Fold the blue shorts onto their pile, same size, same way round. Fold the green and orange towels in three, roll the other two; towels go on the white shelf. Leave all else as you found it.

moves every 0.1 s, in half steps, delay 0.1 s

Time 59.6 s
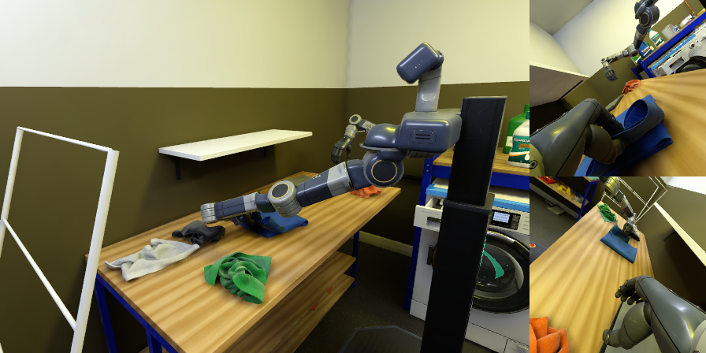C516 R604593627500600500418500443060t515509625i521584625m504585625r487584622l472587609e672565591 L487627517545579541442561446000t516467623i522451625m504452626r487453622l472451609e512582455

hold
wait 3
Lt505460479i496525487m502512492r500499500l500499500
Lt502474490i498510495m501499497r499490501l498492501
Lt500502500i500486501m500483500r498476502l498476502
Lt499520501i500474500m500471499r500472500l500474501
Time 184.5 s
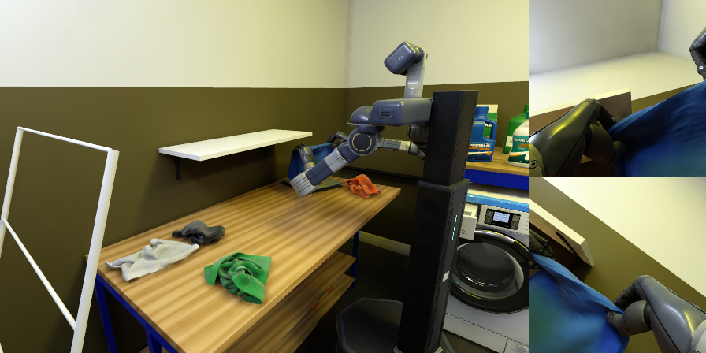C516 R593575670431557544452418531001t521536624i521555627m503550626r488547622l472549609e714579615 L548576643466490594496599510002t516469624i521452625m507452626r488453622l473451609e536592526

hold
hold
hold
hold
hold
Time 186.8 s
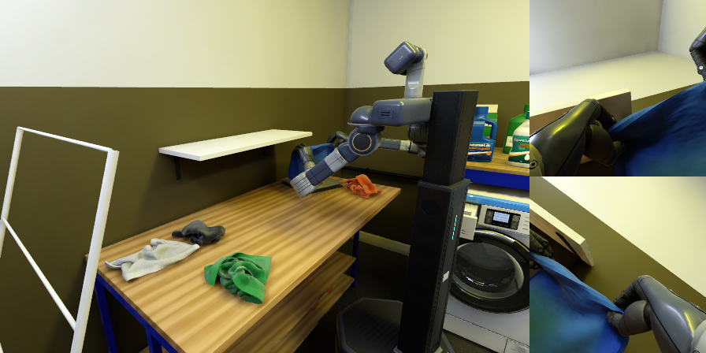C516 R593575670431557544452418531001t521536624i521555627m503550626r488547622l472549609e715576616 L548576643466490594496599510002t516469624i521452625m507452626r488453622l473451609e536592526

Re502474513
Re502474513
Re502470513
Re501464514
Re497460517
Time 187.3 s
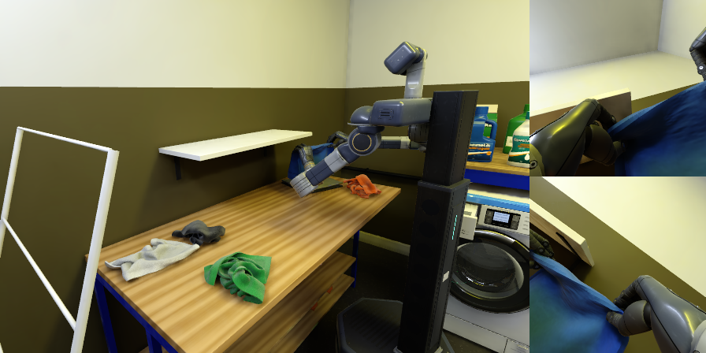C516 R593575670431557544452418530001t521536624i521555627m503550626r488547622l472549609e717567620 L548576643466490594496599510002t516469624i521452625m507452626r488453622l473451609e536592526

Re499452518
Re496452518
hold
hold
hold
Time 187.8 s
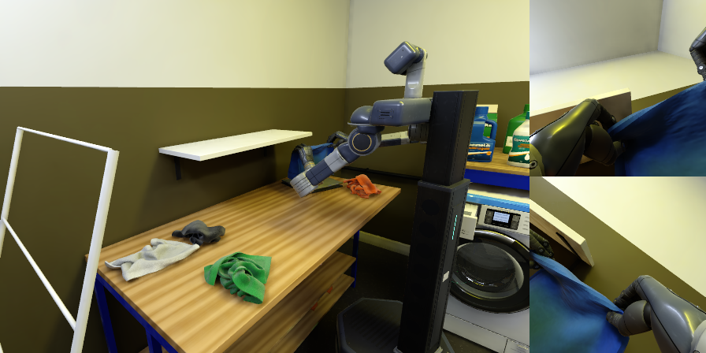C516 R593575670431557544452418531001t521536624i521555627m503550626r488547622l472549609e717558623 L548576643466490594496599510002t516469624i521452625m507452626r488453622l473451609e536592526

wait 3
R494498502 L494498502
R486498508 L486498508500500500500
R478498514 L480498513
R471498519 L475498516499498498500
R468496521500502500500e463490525 L470496520
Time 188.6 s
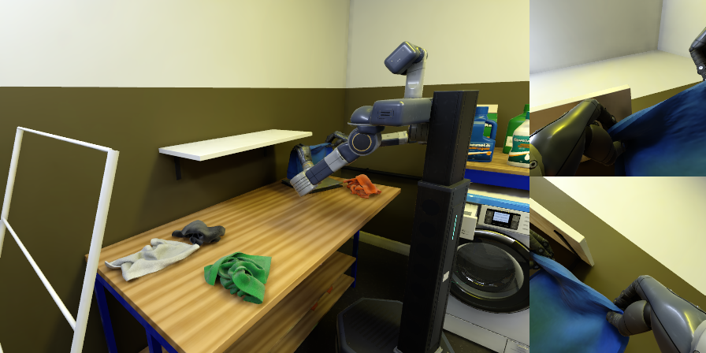C516 R589575673431557544452418531001t521536624i521555627m503550626r488547622l472549609e712559626 L544576645466490594497600509002t516469624i521452625m507452626r488453622l473451609e536591528

R468496521e461488524 L468496521497498500500
R468496521 L470496520
R471496519 L473498517
R478496514 L480498513499500498500
R486496511500502500500 L484496509
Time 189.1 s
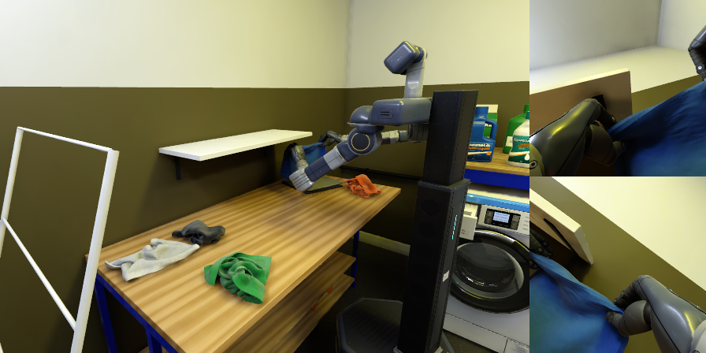C516 R581575680431557544452418531001t521536624i521555627m503550626r488547622l472549609e703558630 L536576652465492593497600507002t516469624i521452625m507452626r488453622l473451609e536588532

R492496503
L498498497
hold
hold
hold
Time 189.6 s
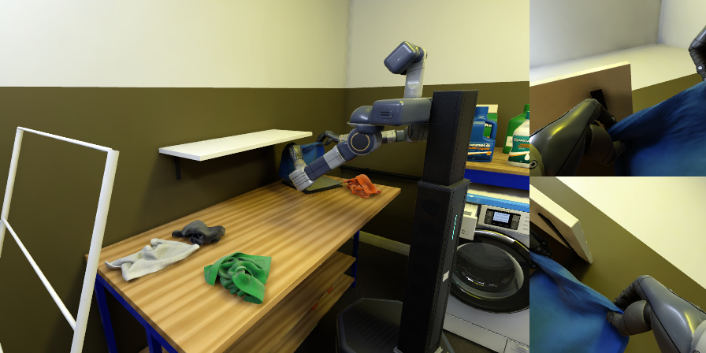C516 R579575681432557545452418532001t521536624i521555627m503550626r488547622l472549609e702557631 L534576653465493593498600507002t516469624i521452625m507452626r488453622l473451609e536587533

hold
hold
L502498496
hold
hold
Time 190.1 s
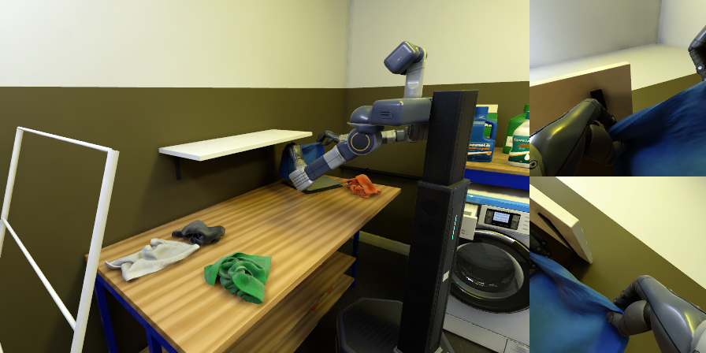C516 R579575681432557545452418532001t521536624i521555627m503550626r488547622l472549609e702557631 L535576653465493593498600507002t516469624i521452625m507452626r488453622l473451609e536587533

hold
R500498497
hold
hold
hold
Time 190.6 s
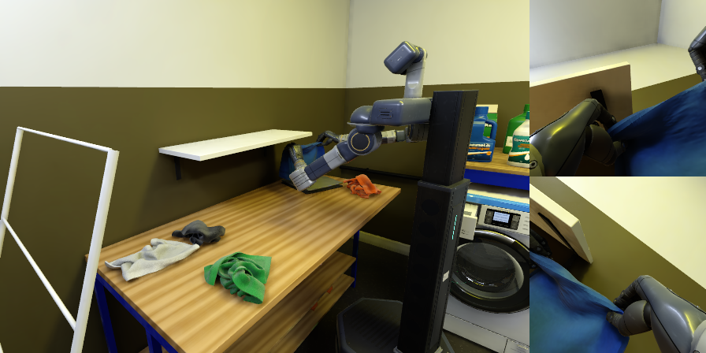C516 R579575681432558545452418532001t521536624i521555627m503550626r488547622l472549609e702557631 L535576653465493593498600507002t516469624i521452625m507452626r488453622l473451609e536587533

hold
hold
hold
hold
hold
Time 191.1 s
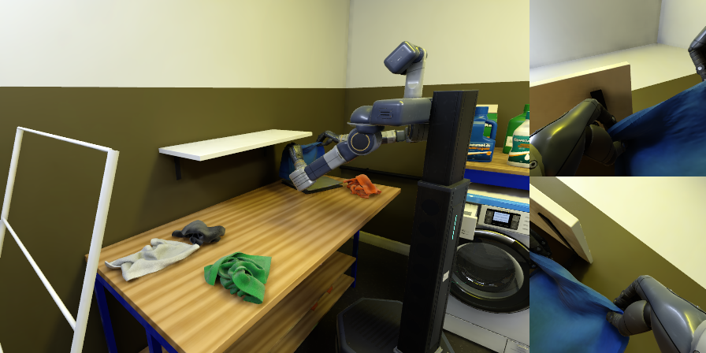C516 R579575681432557545452418532001t521536624i521555627m503550626r488547622l472549609e702557631 L535576653465493593498600507002t516469624i521452625m507452626r488453622l473451609e536587533

hold
hold
hold
hold
hold
hold
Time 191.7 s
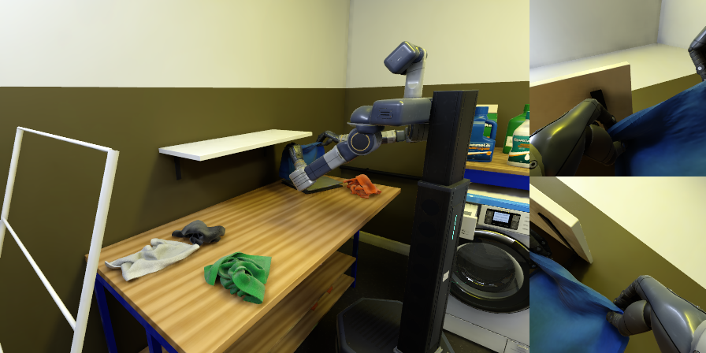C516 R579575681432557545452418532001t521536624i521555627m503550626r488547622l472549609e702557631 L535576653465493593498600507002t516469624i521452625m507452626r488453622l473451609e536587533

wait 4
B500500492
B500500476
B500500460
B500500456
B500500463
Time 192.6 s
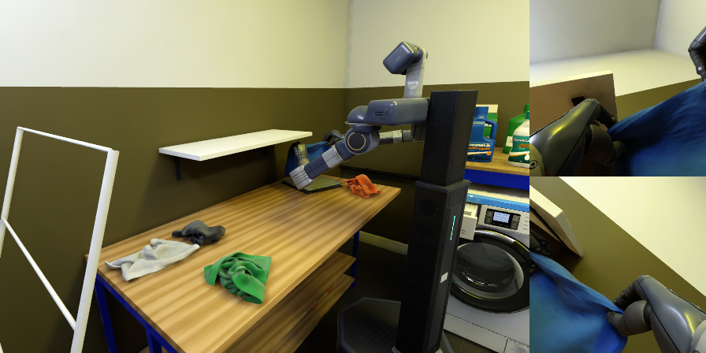C516 R596575687437558552456418536002t521536624i521555627m503550626r488547622l472549609e713557624 L549576663475493597498600507002t516469624i521452625m507452626r488453622l473451609e538587544

B500500480
hold
hold
hold
hold
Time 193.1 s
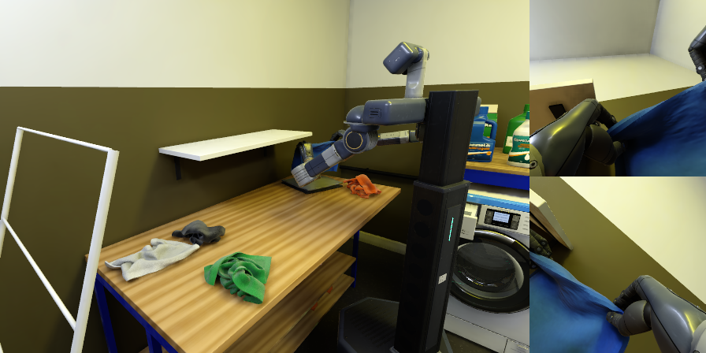C516 R602575688438558554457418538002t521536624i521555627m503550626r488547622l472549609e717557622 L554576666478493597499600507002t516469624i521452625m507452626r488453622l473451609e539587547

hold
hold
hold
L498498497
hold
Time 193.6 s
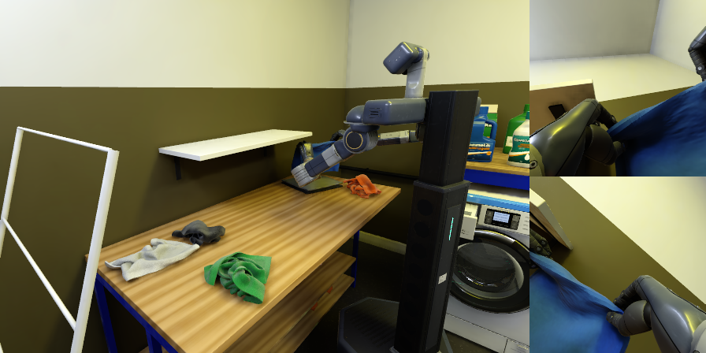C516 R602575688438557554457418538002t521536624i521555627m503550626r488547622l472549609e717557622 L554576666478493597499600507002t516469624i521452625m507452626r488453622l473451609e539587547

hold
hold
hold
hold
hold
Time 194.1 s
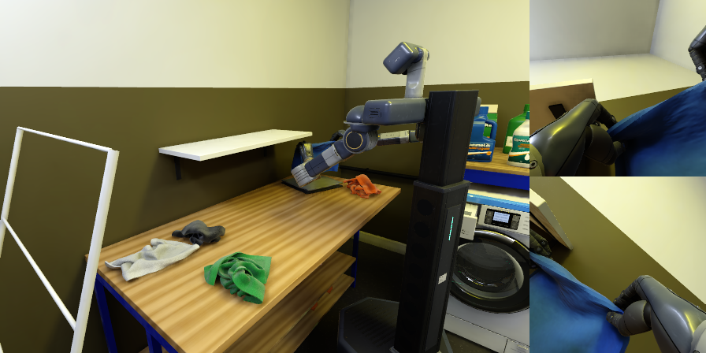C516 R602575688438557554457418538002t521536624i521555627m503550626r488547622l472549609e717557622 L554576666478493597499600507002t516469624i521452625m507452626r488453622l473451609e539587547

hold
hold
hold
hold
hold
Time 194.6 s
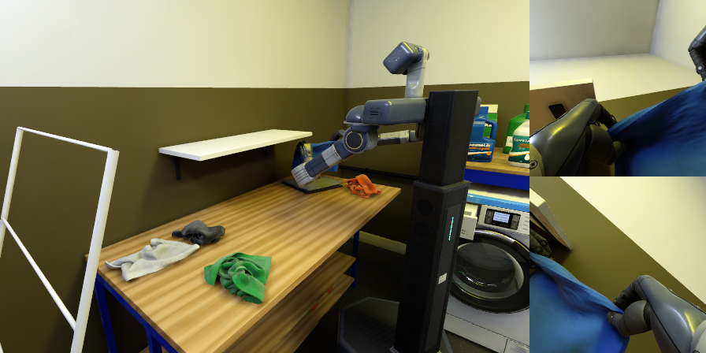C516 R602575688438557554457418538002t521536624i521555627m503550626r488547622l472549609e717557622 L554576666478493597499600507002t516469624i521452625m507452626r488453622l473451609e539587547

hold
hold
hold
hold
hold
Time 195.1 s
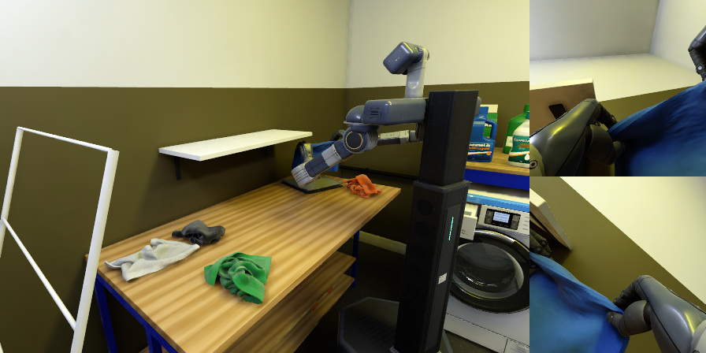C516 R602575688438557554457418538002t521536624i521555627m503550626r488547622l472549609e717557622 L554576666478493597499600507002t516469624i521452625m507452626r488453622l473451609e539587547

hold
hold
hold
hold
hold
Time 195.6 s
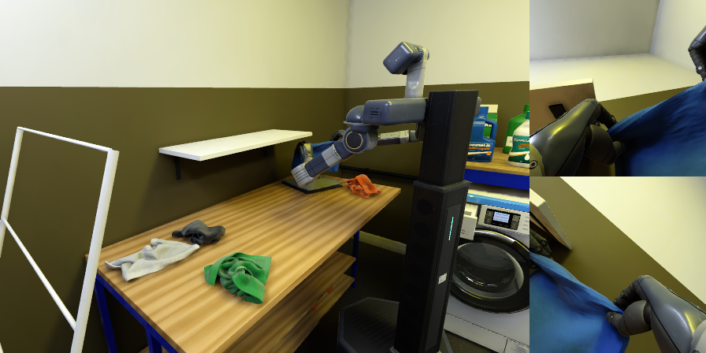C516 R602575688438557554457418538002t521536624i521555627m503550626r488547622l472549609e717557622 L554576666478493597499600507002t516469624i521452625m507452626r488453622l473451609e539587547

hold
hold
hold
hold
hold
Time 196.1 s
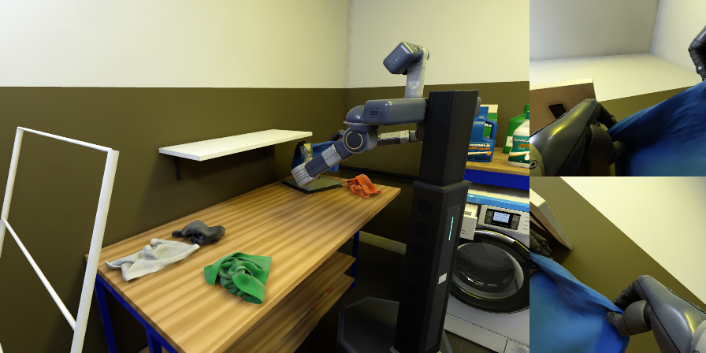C516 R602575688438557554457418538002t521536624i521555627m503550626r488547622l472549609e717557622 L554576666478493597499600507002t516469624i521452625m507452626r488453622l473451609e539587547

hold
hold
hold
hold
hold
hold
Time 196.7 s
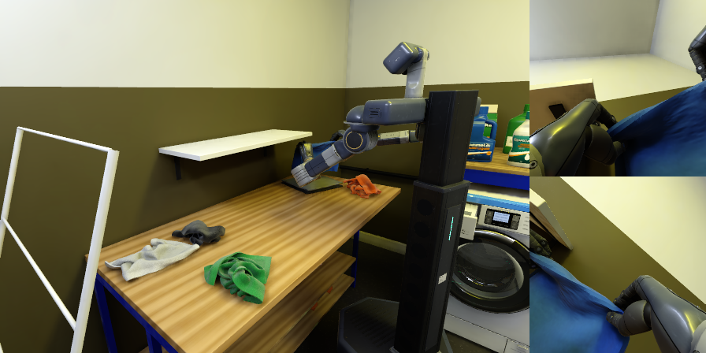C516 R602575688438557554457418538002t521536624i521555627m503550626r488547622l472549609e717557622 L554576666478493597499600507002t516469624i521452625m507452626r488453622l473451609e539587547

R498498497
R494498502 L497498500500498500500
R490498510501498502500 L494498505
R485496516 L490498510497498500500
R481498521501498502500 L487496512497496500500
R479496525502496503500 L484496515497494500500
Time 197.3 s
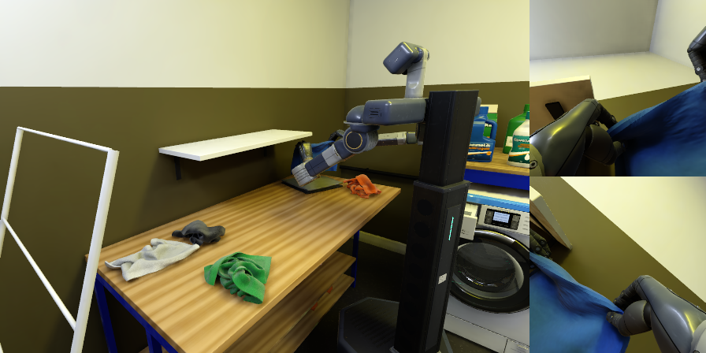C516 R599575692437557553457418537002t521536624i521555627m503550626r488547622l472549609e713562623 L552576669476495597499600505002t516469624i521452625m507452626r488453622l473451609e540587549

R477496527502496503500 L484496519496494498500
R477496529504496502500 L483496520496494498500
R480496530504498502500 L483496520497494500500
R484502529502498503500 L483496520497494500500
R481498529 L482496523496494498500
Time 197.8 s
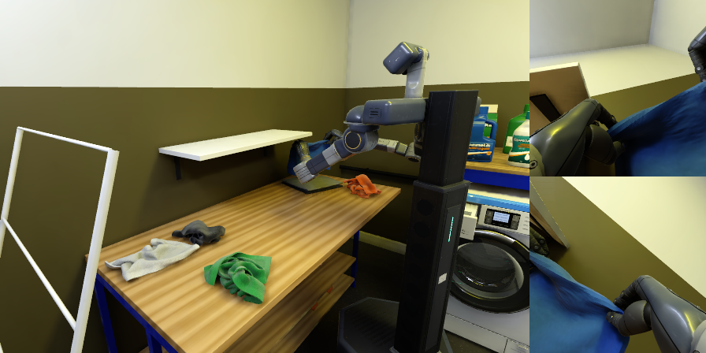C516 R593575702434554552458416533002t521536624i521555627m503550626r488547622l472549609e696586618 L547576675470499595500600501002t516469624i521452625m507452626r488453622l473451609e543585553

R482500533502500503500 L480498527496496498500e513480528
R482494536504500505500 L481496531494498499500e512474533
R481500539 L480496537494500499500
R483502537502500503500 L480496537494500499500
R488502531 L485496531493500498500
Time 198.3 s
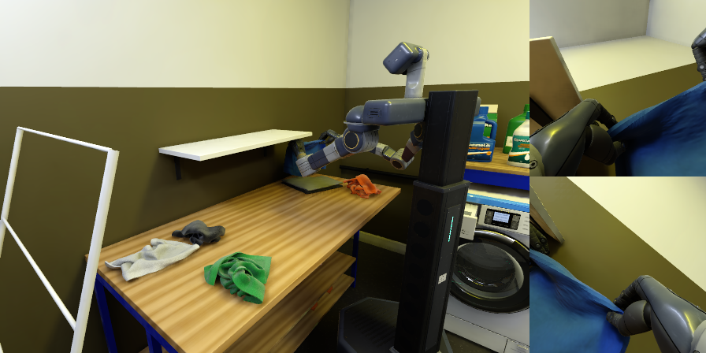C516 R587577713432552552459414532002t521536624i521555627m503550626r488547622l472549609e678589618 L541576686468504595501600496002t516469624i521452625m507452626r488453622l473451609e547579562

R493506520504502502500 L491496522495500496500
R496514508 L497496510496500498500
R499522498 L502496499497500500500
R499528496 L504496495497500500500
R499532496 L502496496496500498500
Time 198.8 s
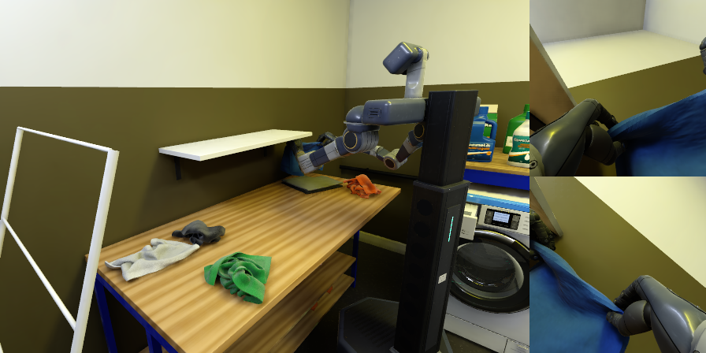C516 R586582716432550553460414531002t521536624i521555627m503550626r488547622l472549609e672590617 L540575689469508595502600492002t516469624i521452625m507452626r488453622l473451609e548577564

R499530496
R501522494
R501510494 L502498496
L502496496500500500500
hold
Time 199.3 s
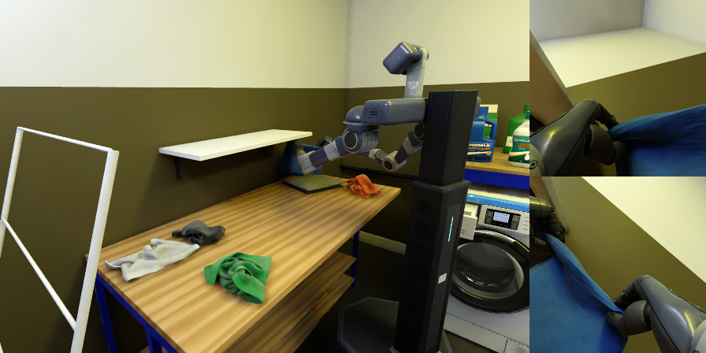C516 R585588715432550553460414531001t521536624i521555627m503550626r488547622l472549609e670591615 L540576689468510594503599490002t516469624i521452625m507452626r488453622l473451609e548578564

hold
hold
hold
hold
R503496498
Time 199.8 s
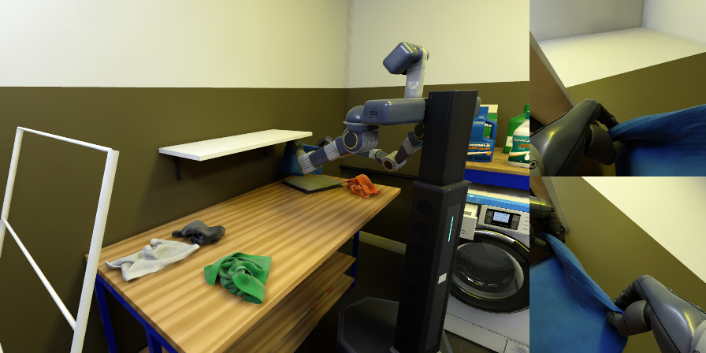C516 R585588715432550553460414531001t521536624i521555627m503550626r488547622l472549609e670591615 L540575689468510594503599490002t516469624i521452625m507452626r488453622l473451609e548578564

hold
R502496496
hold
hold
hold
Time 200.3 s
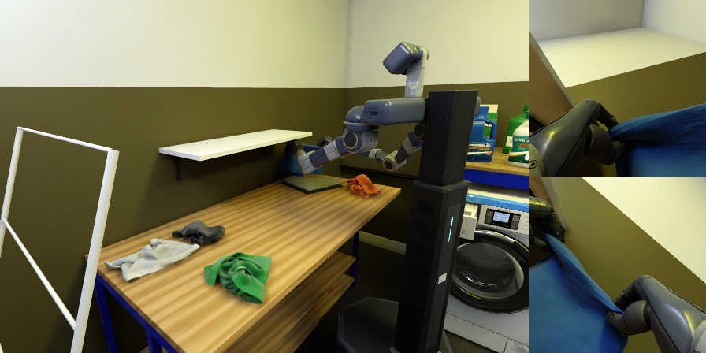C516 R585588715432550553460414531001t521536624i521555627m503550626r488547622l472549609e670591615 L540575689468510594503599490002t516469624i521452625m507452626r488453622l473451609e548578564

hold
R502500493 L503504490499500498500
R505502486499500498500 L504510485
R507504482498500497500 L505514479497500500500
R509506478496500495500 L508516477494502499500
